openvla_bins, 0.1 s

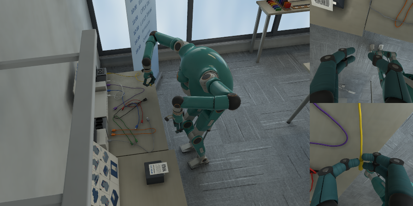R -43 -153 2366, 10 74 67, 73 -51 46, 4, tips 0 -12 129, 12 9 130, -12 9 131. L 139 157 1755, 3 69 72, -32 -68 66, 30, tips 0 24 145, 12 -23 146, -12 -23 146. Base. Camera 2312, -5 -73 -69

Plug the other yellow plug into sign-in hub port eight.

120 113 128 127 129 127 0 128 128 128 128 128 128 128 128 128 128 128 128 128 128 128 61 128 128 128 128 128 128 128 128 128 128 128 128
